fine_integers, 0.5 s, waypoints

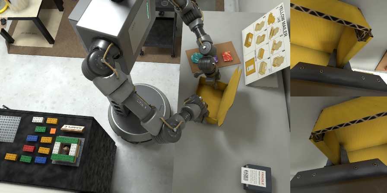R 527 -117 826, 44 1 -90, 2 100 2, 13. L 534 117 829, 47 -4 -88, -2 100 -5, 13. Base. Camera 441 -595 2101, -21 36 -91, 93 36 -7
52706,-11712,82575,296,26807,196,1278,53363,11670,82891,-469,26494,-616,1336,0,0,0

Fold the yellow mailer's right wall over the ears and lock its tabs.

52706,-11712,88575,242,26558,185,3306,53545,11204,88391,-483,26203,-554,3159,-1,0,-2
